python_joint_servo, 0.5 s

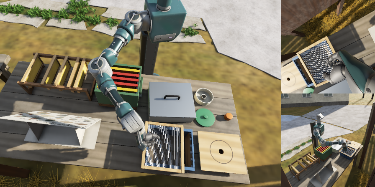R joints 78 43 -71 66 93 -80 104, 674 -181 214, 6 84 -54, 21 -54 -81, 25, tips 15 27 124, 21 66 125, 4 68 125, -12 68 122, -28 70 109. Torso joints 619. Base. Camera 861 -340 1052, -47 15 -87, 22 97 5
arm.servo_j([1.370, 0.744, -1.243, 1.148, 1.619, -1.389, 1.821])
arm.gripper.move(0.025)
arm.move_thumb(0.015, 0.027, 0.124)
arm.move_index(0.021, 0.066, 0.125)
arm.move_middle(0.004, 0.068, 0.125)
arm.move_ring(-0.012, 0.068, 0.122)
arm.move_little(-0.028, 0.070, 0.109)
torso.move(0.619)
base.move(0.000, 0.000, 0.000)

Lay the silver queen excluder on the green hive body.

arm.servo_j([1.124, 0.889, -1.138, 1.090, 1.888, -1.249, 1.902])
arm.gripper.move(0.026)
arm.move_thumb(0.015, 0.026, 0.124)
arm.move_index(0.021, 0.068, 0.125)
arm.move_middle(0.004, 0.067, 0.125)
torso.move(0.620)
